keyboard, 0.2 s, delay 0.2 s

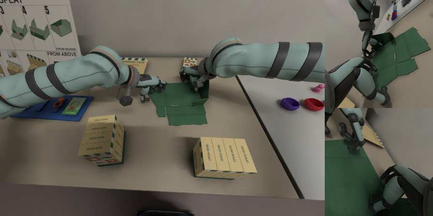R 93 327 359, -6 100 5, -47 -7 88, 28, tips 12 12 90, 13 68 91, 6 37 63. L -33 316 297, 11 99 8, -81 14 -57, 30, tips 13 -10 91, 13 -69 91, 5 -37 62. Base. Head 3 29. Camera 328, -2 79 61, 100 2 0

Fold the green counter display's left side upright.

R> z3 thumb 1 -1 0 L> x1
